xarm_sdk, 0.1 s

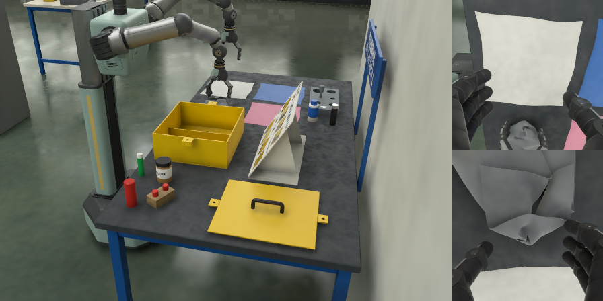R 503 148 45, 0 -1 -100, -100 5 0, 89, tips 0 -54 146, 23 53 147, 0 53 147, -23 53 147. L 509 372 183, 0 0 -100, 100 -5 0, 90, tips 0 55 145, 23 -53 147, 0 -53 147, -23 -53 146. Base. Camera 969 -1943 912, -17 85 -49, 98 21 1
right.set_servo_cartesian([502.5, 148.3, 44.8, 179.8, -0.4, -92.7])
right.set_gripper_position(600)
right.move_thumb(0.0, -54.0, 145.5)
right.move_index(23.0, 52.7, 147.0)
right.move_middle(0.0, 52.7, 146.9)
right.move_ring(-23.0, 52.9, 146.6)
left.set_servo_cartesian([509.1, 371.7, 182.6, 179.8, -0.2, 86.9])
left.set_gripper_position(606)
left.move_thumb(0.0, 55.0, 145.3)
left.move_index(23.0, -52.8, 146.9)
left.move_middle(0.0, -52.6, 146.5)
left.move_ring(-23.0, -52.6, 146.5)
base.move(0.0, 0.0, 0.0)

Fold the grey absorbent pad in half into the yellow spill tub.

right.set_servo_cartesian([502.8, 154.3, 59.1, 179.8, -0.4, -92.7])
right.set_gripper_position(603)
right.move_thumb(0.0, -54.4, 145.4)
right.move_index(23.0, 53.4, 147.1)
right.move_middle(0.0, 53.3, 147.1)
right.move_ring(-23.0, 53.0, 146.5)
left.set_gripper_position(607)
left.move_thumb(0.0, 54.9, 145.3)
left.move_index(23.0, -53.2, 146.9)
left.move_middle(0.0, -53.3, 146.9)
left.move_ring(-23.0, -52.7, 146.7)
